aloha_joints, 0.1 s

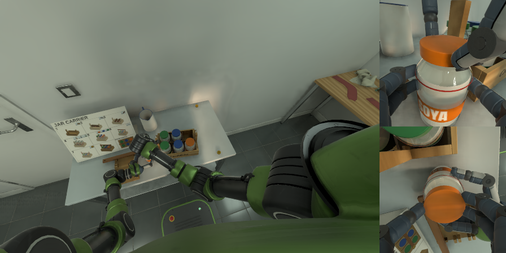R joints -43 18 80 -28 -70 -123, 520 137 123, 1 12 -99, -99 15 0, 49, tips 0 -32 144, 12 33 146, -12 34 146. L joints 21 4 59 74 -100 -22, 514 142 66, 70 -69 -21, -70 -71 0, 63, tips 0 41 145, 12 -40 147, -12 -39 147. Torso joints 773. Base. Head -17 56. Camera 102 -18 926, 53 -16 -83, -29 -96 0
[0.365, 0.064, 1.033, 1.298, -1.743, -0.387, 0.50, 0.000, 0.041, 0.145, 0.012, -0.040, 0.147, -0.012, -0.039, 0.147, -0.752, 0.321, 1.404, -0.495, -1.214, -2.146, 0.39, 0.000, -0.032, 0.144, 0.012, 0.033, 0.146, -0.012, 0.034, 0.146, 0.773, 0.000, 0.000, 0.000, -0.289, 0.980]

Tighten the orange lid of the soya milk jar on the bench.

[0.365, 0.064, 1.034, 1.300, -1.743, -0.386, 0.39, 0.000, 0.005, 0.134, 0.012, -0.009, 0.139, -0.012, -0.010, 0.140, -0.788, 0.368, 1.336, -0.636, -1.393, -1.816, 0.27, 0.000, 0.002, 0.132, 0.012, 0.007, 0.139, -0.012, 0.003, 0.137, 0.773, 0.000, 0.000, 0.000, -0.289, 0.979]
